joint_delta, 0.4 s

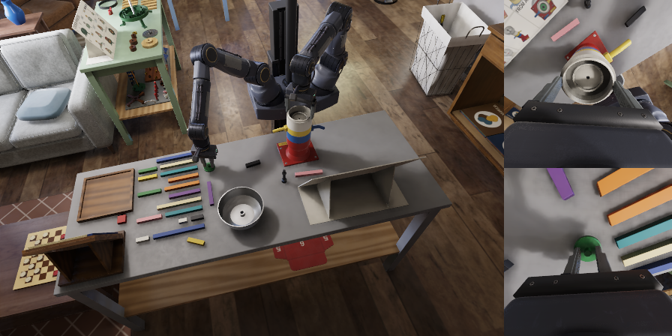R joints 51 34 14 87 -30 50 -2, 404 -529 24, 1 0 -100, -35 -94 0, 28. L joints -49 43 -8 68 -9 83 3, 432 -96 266, 0 0 -100, -67 -74 0, 99. Torso joints 483. Base. Camera 1367 -424 1151, -62 6 -78, 21 98 -8

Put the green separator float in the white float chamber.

R498502499497499505501472 L501502500500500499500511 B500500500
